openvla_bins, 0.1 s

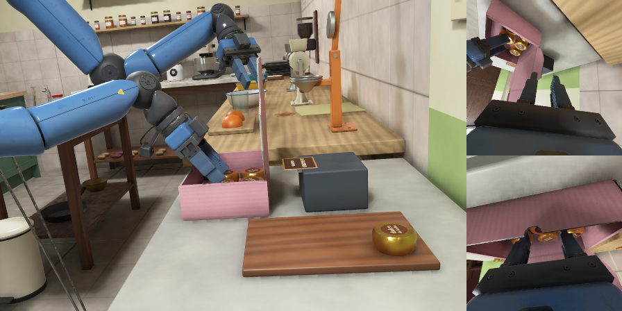R -30 34 864, 67 73 13, 8 -25 96, 59. L 48 -178 1011, 36 81 -45, 90 -18 39, 29. Base. Camera 293, -9 -97 -25

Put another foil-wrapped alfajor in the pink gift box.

125 119 120 128 128 128 182 128 128 128 128 128 128 78 128 128 128
